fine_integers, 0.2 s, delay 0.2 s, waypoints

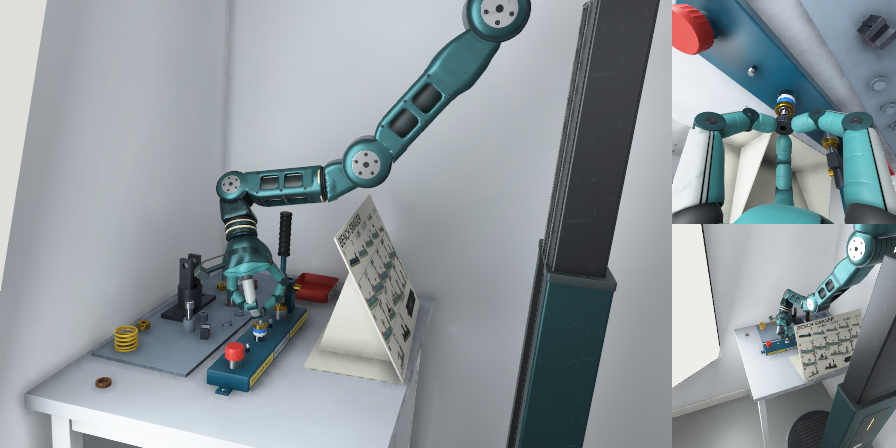R 444 104 85, -26 -12 -96, 27 -96 4, 19, tips 0 -18 137, 16 9 136, -14 8 137. Base. Camera 53 1152 563, 23 -94 -25, -96 -25 8
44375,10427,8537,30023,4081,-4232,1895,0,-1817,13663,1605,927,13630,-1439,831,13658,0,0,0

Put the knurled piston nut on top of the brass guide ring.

44375,10427,7137,30157,4124,-4182,422,0,-1485,13488,567,434,12925,-361,343,12800,11,0,1
